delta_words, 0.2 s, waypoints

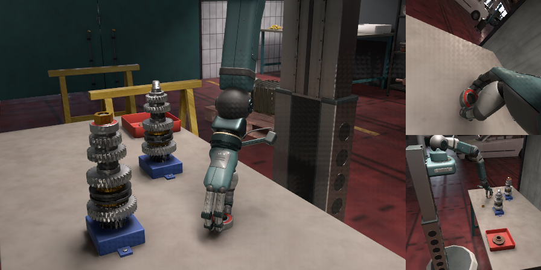R 32 406 697, 0 100 0, -40 0 -92, 46, tips 15 15 124, 21 76 126, 4 76 125. Base. Camera 1201, 0 31 95, 100 2 0

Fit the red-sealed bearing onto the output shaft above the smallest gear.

R right 0 close 19t501522497i500488497m500491499 B500500500
